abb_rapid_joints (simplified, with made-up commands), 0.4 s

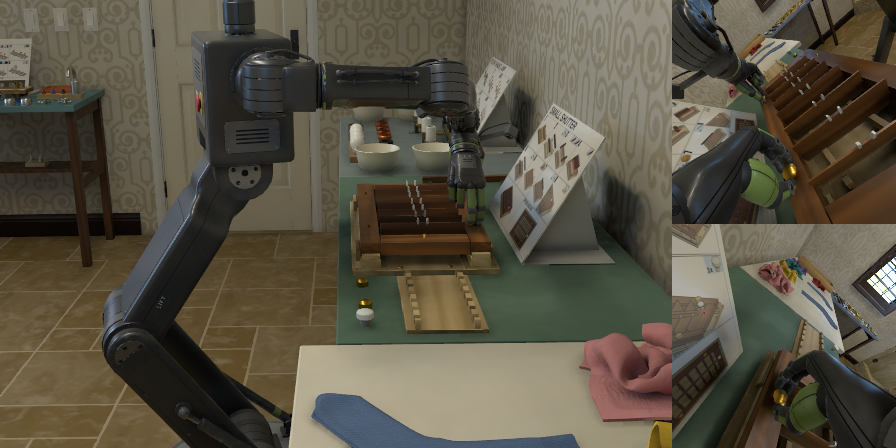R joints 89 12 -112 76 -92 106 -9, 481 -138 68, 0 -3 -100, -29 -96 3, 17, tips 13 30 124, 24 62 125, 6 62 125, -10 43 56, -22 42 51. L joints 71 23 -73 53 108 -81 -83, 550 108 69, -1 -2 -100, 29 96 -2, 16, tips 15 -31 124, 24 -64 126, 6 -60 125, -10 -43 56, -22 -42 51. Torso joints 433. Base. Camera -209 -1700 588, 23 93 -30, 97 -25 -2
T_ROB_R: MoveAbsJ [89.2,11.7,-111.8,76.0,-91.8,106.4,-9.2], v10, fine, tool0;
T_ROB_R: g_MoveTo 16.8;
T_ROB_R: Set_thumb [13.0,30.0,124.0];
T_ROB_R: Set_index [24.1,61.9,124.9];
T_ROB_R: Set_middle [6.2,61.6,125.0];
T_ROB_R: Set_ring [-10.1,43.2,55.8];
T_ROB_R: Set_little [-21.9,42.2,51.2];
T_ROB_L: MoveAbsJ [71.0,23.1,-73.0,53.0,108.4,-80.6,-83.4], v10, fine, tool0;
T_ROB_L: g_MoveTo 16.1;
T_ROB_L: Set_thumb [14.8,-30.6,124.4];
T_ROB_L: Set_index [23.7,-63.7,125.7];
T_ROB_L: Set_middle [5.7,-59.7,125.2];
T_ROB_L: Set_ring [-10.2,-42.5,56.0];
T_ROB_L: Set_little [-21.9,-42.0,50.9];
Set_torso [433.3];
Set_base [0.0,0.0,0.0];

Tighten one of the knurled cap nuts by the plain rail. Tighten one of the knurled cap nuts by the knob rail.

T_ROB_R: MoveAbsJ [89.7,12.4,-112.0,77.2,-92.9,105.8,-10.5], v20, fine, tool0;
T_ROB_R: g_MoveTo 3.1;
T_ROB_R: Set_thumb [14.5,33.2,122.9];
T_ROB_R: Set_index [24.0,60.9,124.5];
T_ROB_R: Set_middle [6.2,60.6,124.5];
T_ROB_R: Set_ring [-10.3,42.6,56.1];
T_ROB_R: Set_little [-21.5,42.2,51.2];
T_ROB_L: MoveAbsJ [70.6,24.1,-72.9,54.9,108.0,-79.0,-80.9], v20, fine, tool0;
T_ROB_L: g_MoveTo 2.1;
T_ROB_L: Set_thumb [14.9,-33.7,123.3];
T_ROB_L: Set_index [23.2,-62.1,125.2];
T_ROB_L: Set_middle [5.8,-59.5,124.5];
T_ROB_L: Set_ring [-10.4,-42.8,55.9];
T_ROB_L: Set_little [-21.5,-42.0,50.8];
Set_base [-0.1,-0.1,0.0];
